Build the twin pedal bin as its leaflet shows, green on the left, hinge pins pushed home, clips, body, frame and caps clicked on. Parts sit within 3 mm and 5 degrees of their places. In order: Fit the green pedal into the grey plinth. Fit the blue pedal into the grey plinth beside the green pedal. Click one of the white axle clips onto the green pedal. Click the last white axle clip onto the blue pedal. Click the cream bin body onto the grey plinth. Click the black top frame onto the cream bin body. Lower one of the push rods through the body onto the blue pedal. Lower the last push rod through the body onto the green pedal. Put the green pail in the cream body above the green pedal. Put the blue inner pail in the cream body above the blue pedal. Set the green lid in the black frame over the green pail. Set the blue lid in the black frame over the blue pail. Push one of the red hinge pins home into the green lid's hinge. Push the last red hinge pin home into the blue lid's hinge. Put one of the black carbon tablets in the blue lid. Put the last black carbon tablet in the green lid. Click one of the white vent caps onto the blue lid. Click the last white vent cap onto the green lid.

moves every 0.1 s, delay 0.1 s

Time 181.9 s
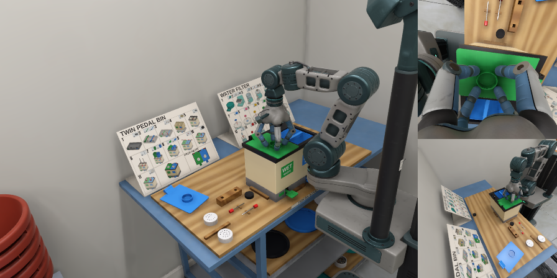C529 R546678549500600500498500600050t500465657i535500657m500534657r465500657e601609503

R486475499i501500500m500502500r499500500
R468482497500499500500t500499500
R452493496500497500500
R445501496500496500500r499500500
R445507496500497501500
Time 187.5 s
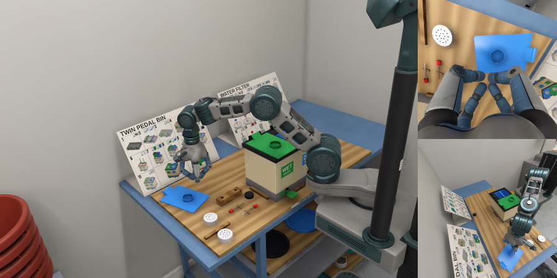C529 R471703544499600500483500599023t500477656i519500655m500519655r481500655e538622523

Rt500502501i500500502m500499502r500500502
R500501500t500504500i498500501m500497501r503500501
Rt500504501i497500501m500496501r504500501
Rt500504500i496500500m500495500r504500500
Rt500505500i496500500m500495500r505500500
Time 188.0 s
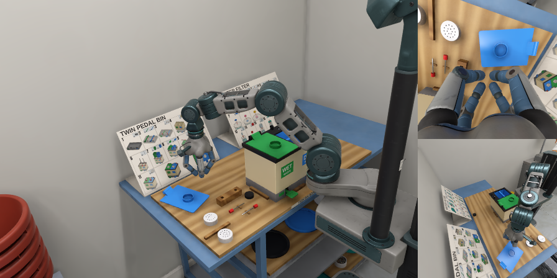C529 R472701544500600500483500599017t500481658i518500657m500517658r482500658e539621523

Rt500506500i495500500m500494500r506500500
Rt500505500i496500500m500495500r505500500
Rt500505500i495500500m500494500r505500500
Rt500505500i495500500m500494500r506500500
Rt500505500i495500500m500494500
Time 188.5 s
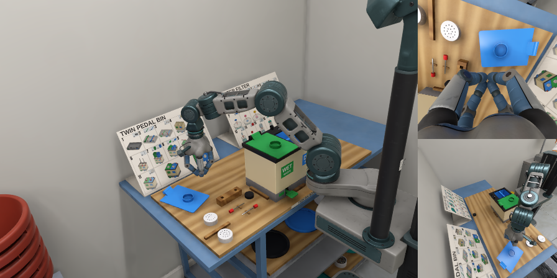C529 R472701544500600500483500599005t500488658i513500658m500511658r488500658e539621523

R497503499t500489500i510500500m500511499r490500499
R489509498t500481499i522500499m500524498r477500498
R481516496t500477499i523500499m500525498r476500498
R477524494t500483499
R477527494
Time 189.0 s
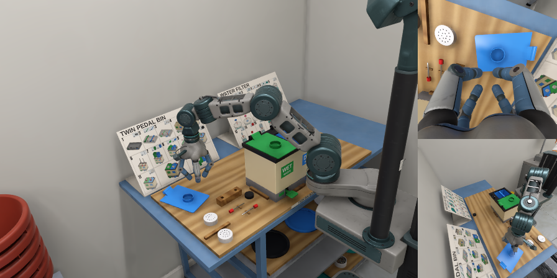C529 R466707543501600500484500599048t500467658i533500658m500533658r467500657e533628524

R478527494r497500500
R481523495t500499500
R485518496
R490511498
R496505500
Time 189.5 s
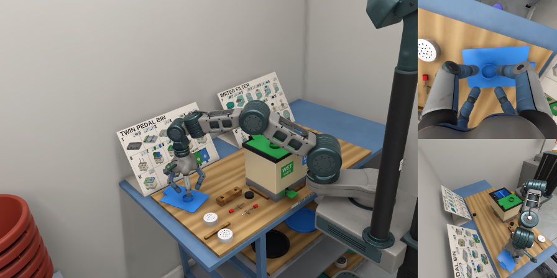C529 R457718540501600500483500599054t500463657i536500658m500537658r464500657e526637523

R499501500500500501500
hold
hold
hold
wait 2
R500511501
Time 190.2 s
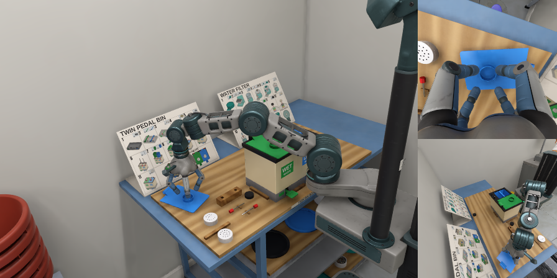C529 R456718540500600500483500599054t500463657i536500658m500537658r464500657e525639523

R500522501
R500524501
R500517501
R500508500
hold
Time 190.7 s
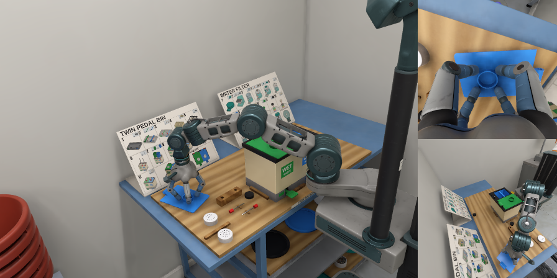C529 R456727541500600500483500599054t500463657i536500658m500536657r464500657e523642524

R500501500
Rt500505500i495500500m500495500r505500500
hold
Ri495500500
Rt500505500i495500500m500495500r505500500
Ri495500500m500495500r504500500
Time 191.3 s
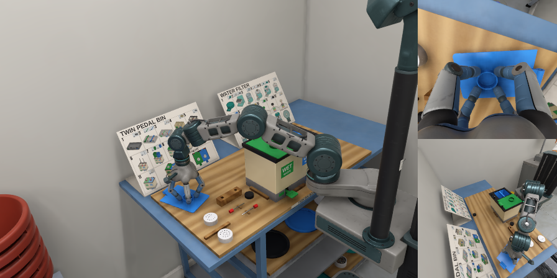C529 R456727541500600500483500599045t500468657i532500657m500532657r468500657e523642524

Rt500499500i498500500m500495500r505500500
Rt500502499i497500499m500497499r503500499
Rt500507497i490500496m500491496r509500496
Rt500512496i484500493m500485494r515500494
Rt500512496i482500493m500484493r517500493
Rt500511496i483500493
hold
R501501500500500500500
hold
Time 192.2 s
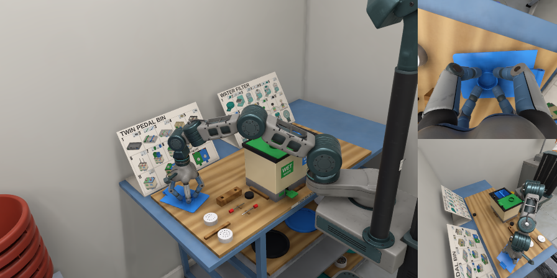C529 R456727541500600500483500599039t500471657i529500657m500529657r471500657e523641524

hold
R501491500
R504480501
R511468503500501500500
R520462505500502500500
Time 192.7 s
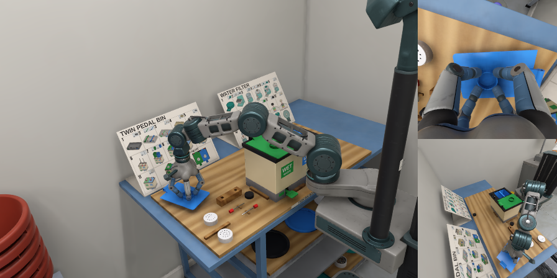C529 R458720541500600500484500599039t500471657i529500657m500529657r471500657e526637524

R529456507500503500500
R536452508500503500500
R541450509500503500500
R542449509500503499500
R542449510500503499500
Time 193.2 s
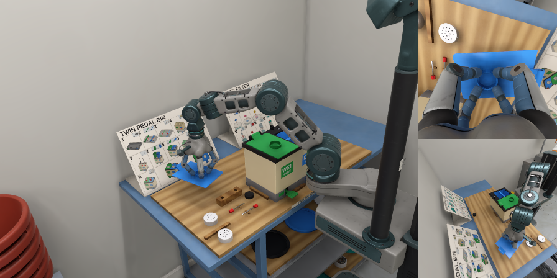C529 R476696545499600500489499599039t500471657i529500657m500529657r471500657e544617523

R541449510500503499500
R542449509499504499500
R544451509499504499500
R549459512500504499500
R555468513500504498500
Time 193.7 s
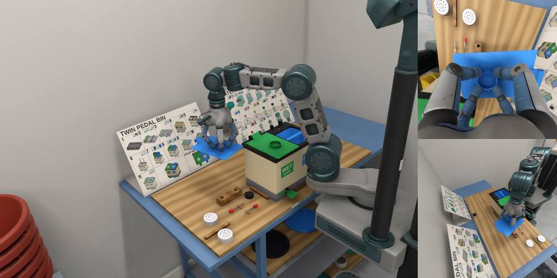C529 R499671551498600500495500600039t500471657i529500657m500529657r471500657e566607521

R561479514500505498500
R563487514499505499500
R564494515499505499500
R565498515499506499500e538501483
R565500515500506499500
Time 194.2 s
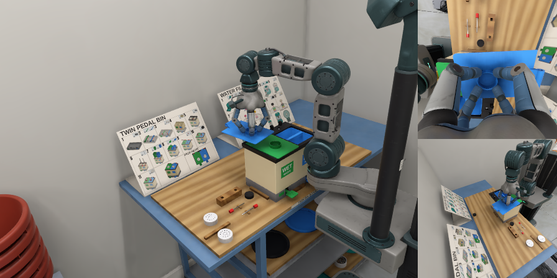C529 R531665559499600500504500600039t500471657i529500657m500529657r471500657e588605515

R565500515500505499500
R564500515500505499500
R562501515499505499500
R554504512499505499500
R544507510
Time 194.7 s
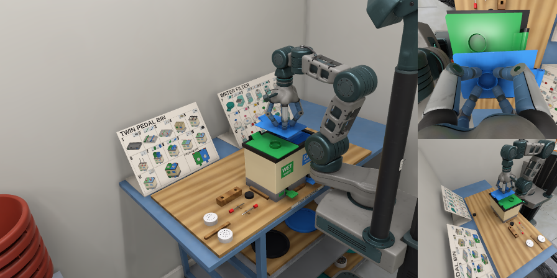C529 R562666567500600500514500599039t500471657i529500657m500529657r471500657e601609506

R528512506500502500500
R515515503
R506510501
hold
R500500500
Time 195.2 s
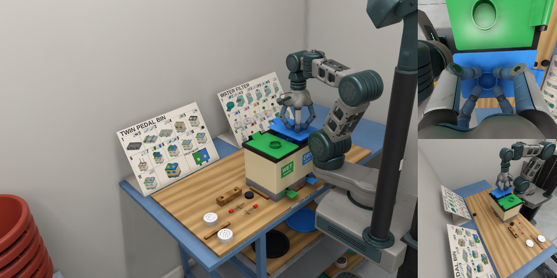C529 R571672569499600500515500599039t500471657i529500657m500529657r471500657e603611504

hold
hold
hold
hold
R499503500
R499507500500501499500e505500503
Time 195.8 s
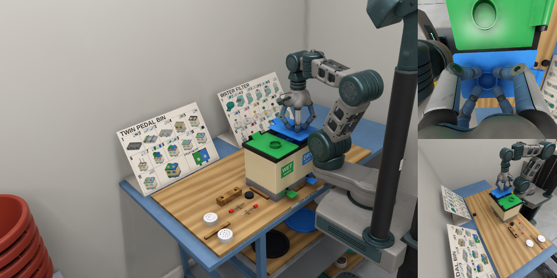C529 R570672568500600500515500599039t500471657i529500657m500529657r471500657e603611504

R500510500
R500510500
R500509500
R500508500
hold
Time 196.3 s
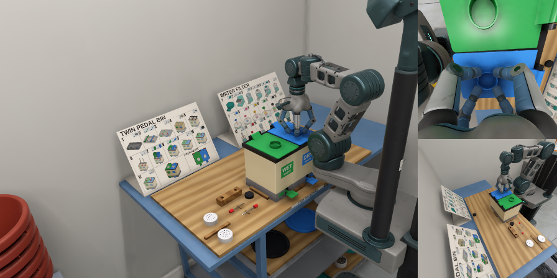C529 R570677568501600500516500599039t500471657i529500657m500529657r471500657e604611505

hold
R500500500
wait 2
Rt500505498i492499497m500492497r508499497
Rt500499500i501500500m500499500r499500500
Rt500498500i502500500m500502500r498500500
Rt500496500i504500500m500504500r496500500
Rt500495500i505500500m500506500r495500500
Rt500495500i506500500m500506500r495500500
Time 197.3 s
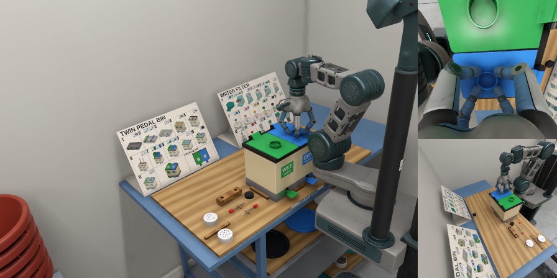C529 R570678568500600500516500599046t500467657i532500657m500532657r468500657e604611505

Rt500497500i504500500m500504500
hold
hold
hold
R500490500
R500481500
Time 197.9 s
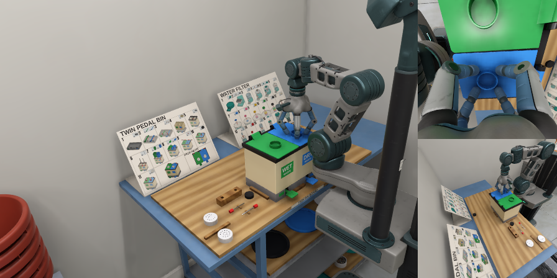C529 R570676568500600500516500599054t500464657i536500657m500537657r464500657e604611505

R500484500
hold
hold
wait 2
Rt500497501i505500502m500503501r495500502
Rt500484505i522500504m500516505r478500504
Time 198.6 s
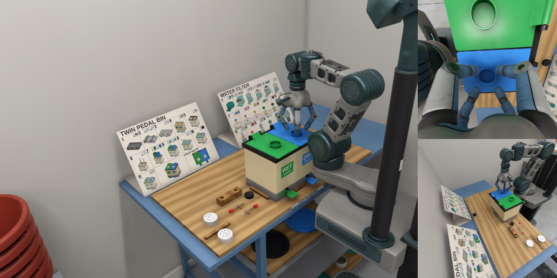C529 R570672568500600500516500599054t500463657i537500657m500537657r464500657e604611505

Rt500463505i555500500m500537505r441500498
Rt500452500i569500489m500548500r430500488
Rt500462497i561500482m500543496r439500482
Rt500476495i542500479r466500485
Rt500490497i520500487r482500488
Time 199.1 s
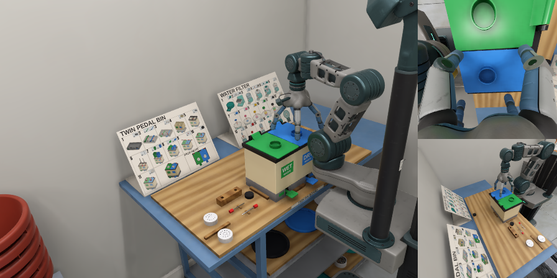C529 R570672568501600500516500599153t500413660i607500650m500585660r392500650e604611505

Ri512500491r489500491
Rm500502499r492500493
R495496496500498501500t500512500m500489500
R486490490500495501500t500512500m500489500
R474488482500491500500t500511500m500489500
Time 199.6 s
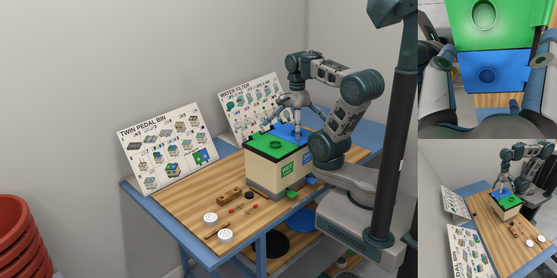C529 R569671567500600500514500599156t500413658i624500638m500588658r377500638e604611504

R462492475500487500500t500510499m500491499
R456497470500484500500t500511499m500490499
R453499468500483500500t500511500m500490500
R453499468500483500500t500512500m500489500
R452499468500484500500t500513500m500488500
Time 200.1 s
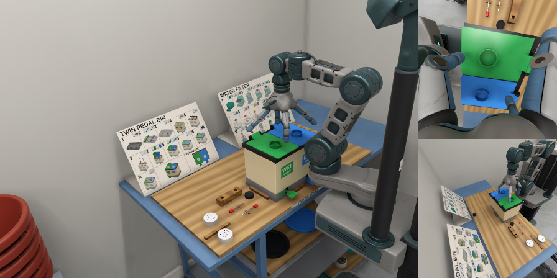C529 R548668553500600500489500599124t500430657i624500638m500573658r376500638e602609506

R452500468500484500500t500512500m500489500
R453503468500483501500t500512500m500489500
R453508469500483501500t500512500m500489500
R454512469499484501500t500512500m500489500
R464512476499487501500t500512500m500488500
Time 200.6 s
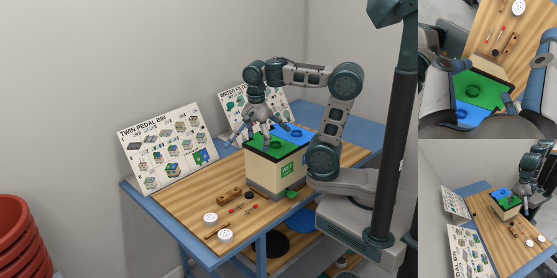C529 R527669537501600501463500593092t500447658i624500638m500558658r376500638e592606509

R482506488t500512500m500488500
R496501498t500512500m500487500
R500500501500500501500t500512500m500487500
Rt500512500m500487500
Rt500512500m500487500
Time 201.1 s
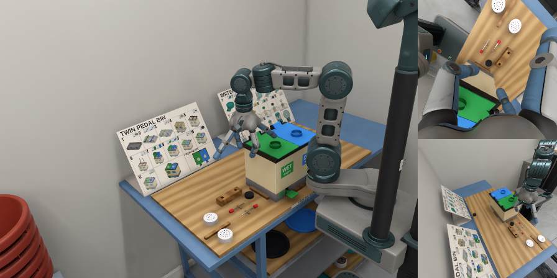C529 R517672531500600500453500588057t500466658i624500638m500541658r376500638e586605509

Rt500512500m500487500
Rt500512500m500487500
Rt500511500m500487500
Rt500506500m500487500
Rt500502499m500496498
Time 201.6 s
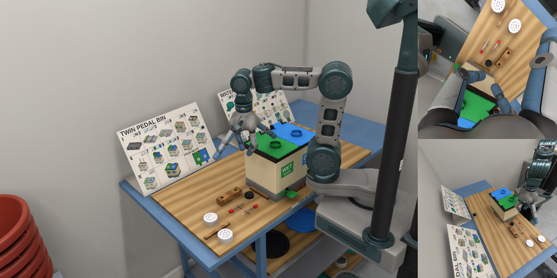C529 R517672531500600500453500588017t500485658i624500638m500521658r376500638e586605509

Rt500507497i498500502m500491496r503500503
R495501497500498500500t500503499i499500500m500496498r500500501
R485503490500495500500t500506497i498500502m500490496r503500503
R475509483500491500500t500507496i495500505m500487494r505500505
R468517478500489500500t500508496i493500506m500487493r507500506
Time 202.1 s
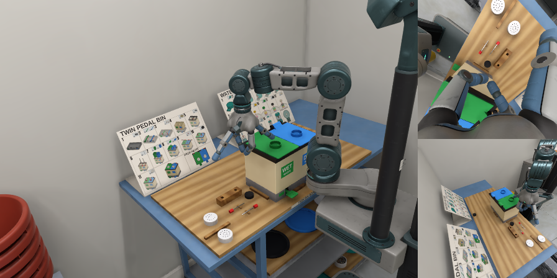C529 R513673528500600500449500586000t500491655i623500639m500510655r378500640e581605509

R471527480500490500500t500497502i502500498m500504502r497500497
R480539486500493501500t500497502i501500499m500503502r498500498
R490547493500496501500t500495502i506500495m500507503r494500495
R497551497t500501500i502500499m500499500r498500499
R499552499t500505497i496500503m500492496r504500503
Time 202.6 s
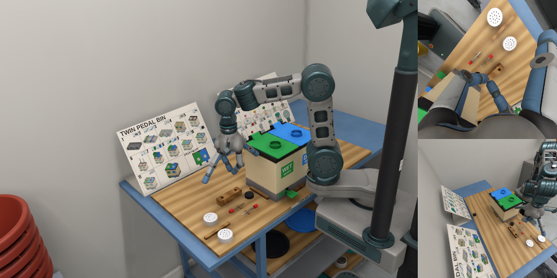C529 R502692521501600500438500578004t500489656i622500640m500512656r378500640e569606510

R500552500t500510495i493500506m500486492r507500506
R501549501
R502545502t500495503i505500496m500505504r495500496
R503538502t500494503m500506504
R503529502
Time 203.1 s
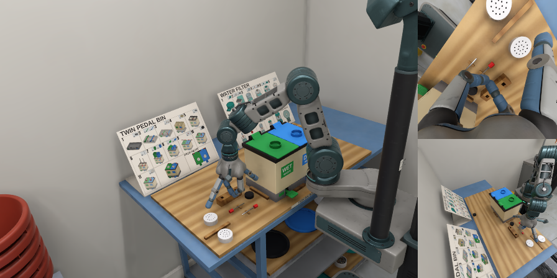C529 R503717521501600500438500578000t500491656i619500642m500509655r381500642e558609512

R503518501
Rm500501500
R501501500
hold
hold
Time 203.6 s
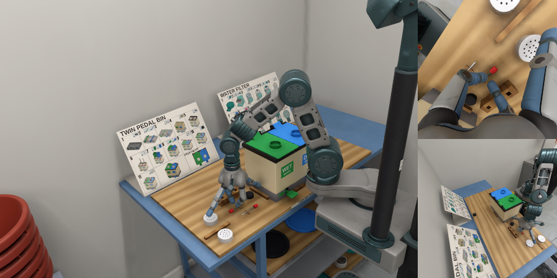C529 R503723521500600500438500578007t500487658i624500638m500513657r376500638e556610512

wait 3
R500507501
R500513501500501500500
R500514500
R499510499
R496506497
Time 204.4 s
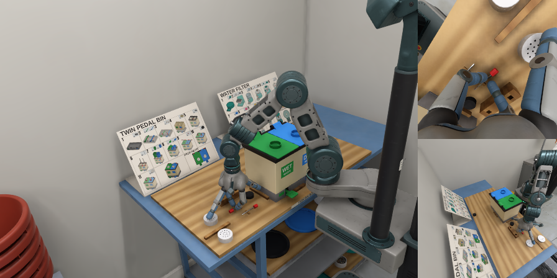C529 R503727521500600500438500579007t500487658i624500638m500513657r376500638e553611513

R492502494
R489500492
R489500491
R489500491
R489500491
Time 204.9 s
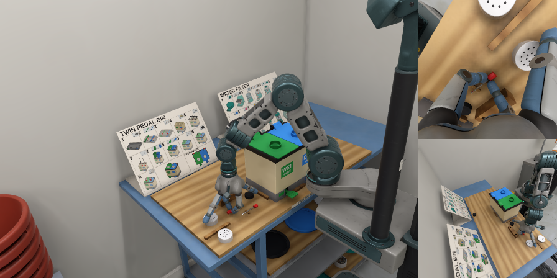C529 R499729518500600500438500579007t500487658i624500638m500513657r376500638e549613511

R489499492
R490499493
R494498495
R497496498t500494500m500506500
R500493500t500493500m500507500
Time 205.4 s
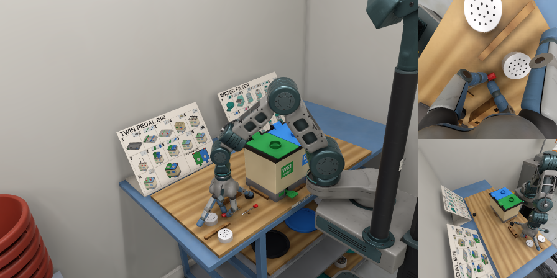C529 R494729514500600500438500579007t500487658i624500638m500513657r376500638e547614509

R500492500
R496493497
R491494493
R489496492
R492497493
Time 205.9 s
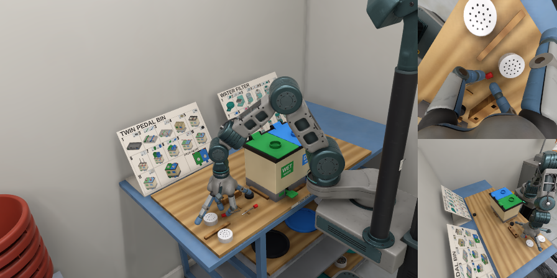C529 R492725512500600500438500579021t500480658i624500638m500520657r376500638e547614508

R495498497
R498499499
hold
hold
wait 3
R501500500500503500500
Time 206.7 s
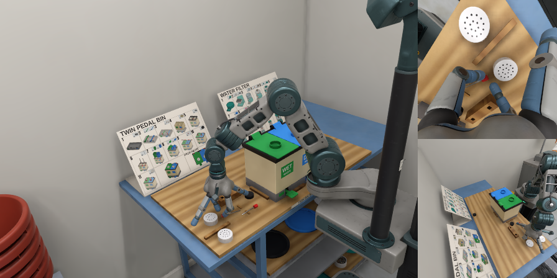C529 R490724511500600500438500579021t500480658i624500638m500520657r376500638e546614507

R501501501500507500500
R502502502500511500500
R502502502500512500500
R502502502500512500500
R502503502500510500500
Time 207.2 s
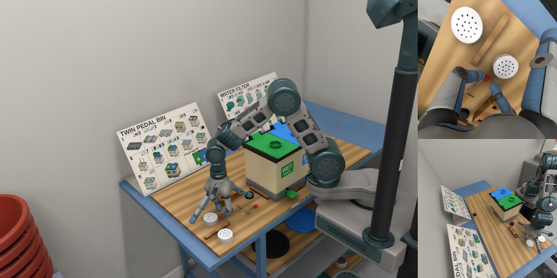C529 R491725512500600500453500588021t500480658i624500638m500520657r376500638e546614507

R502506502500508500500
R501509501500505500500
R501510500
R500509500
R500505500
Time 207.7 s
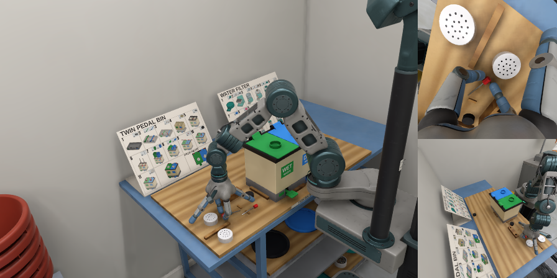C529 R491729512500600500461500592021t500480658i624500638m500520657r376500638e545615507

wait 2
R500501500
R500500500t500504500m500496500
hold
Rt500505500m500496500
Rt500501500m500499500
Rt500504498i499500501m500495498r501500501
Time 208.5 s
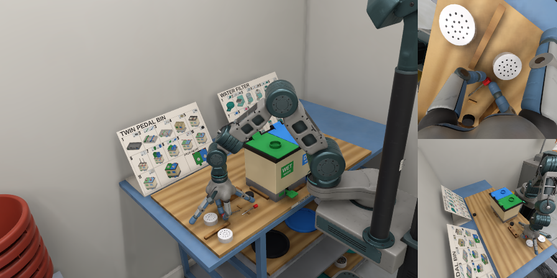C529 R491729512500600500460500592014t500483658i624500638m500516657r376500638e545615507

Rt500504498i496500504m500495498r504500503
Ri494500505r505500505
Ri494500505r506500505
Rr507500505
Ri495500504r505500504
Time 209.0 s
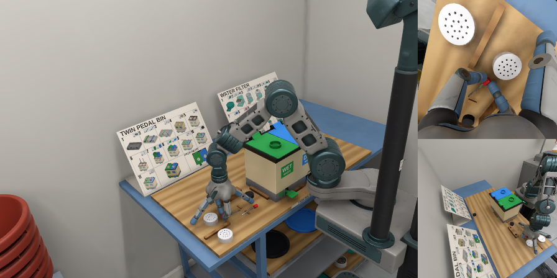C529 R491729512500600500460500592010t500486657i619500643m500514657r381500642e544615507

Ri494500504r505500504
Rr505500504
Rr503500502
Ri497500502r501500500
R500496501
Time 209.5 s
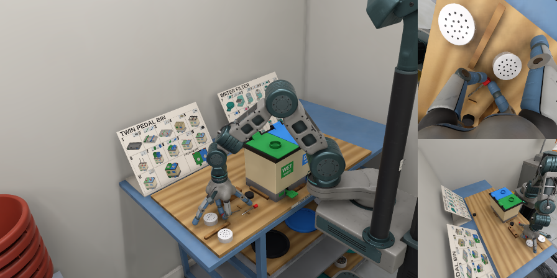C529 R491729512500600500460500592010t500486657i612500648m500515657r389500648e544615507

R500490501r501500501
R501481502
R502472503
R503463507500499500500r500500499
R505456513500498500500r497500498
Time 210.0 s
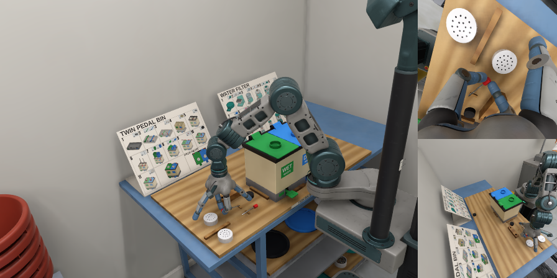C529 R492720513500600500460500592010t500486657i610500649m500515657r389500649e551612507

R507452517500498500500r498500498
R507450518500497499500r502500501
R507450518500497499500m500496498r501500500
R507450519500497499500r503500502
R509452521500497499500
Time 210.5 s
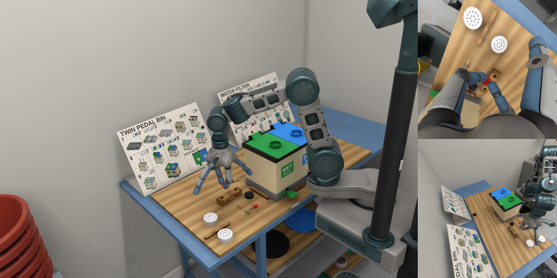C529 R495695522499600500456500590010t500486657i610500649m500514657r389500648e564607510

R510454524500496499500
R512461531500495499500
R515469539500494499500
R518477545500493499500
R519481547500492500500
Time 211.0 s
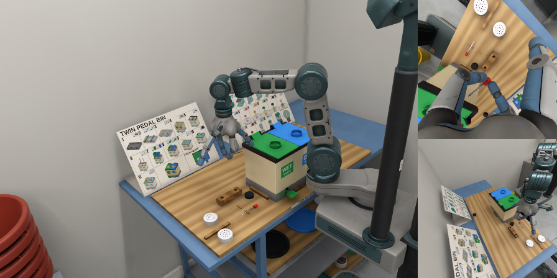C529 R501674538500600500448500585010t500486657i610500649m500514657r391500650e571606517

R516492540501493499500
R511508528502496496500
R504518514503498494500
R501518505504499494500
R501513500504500495500
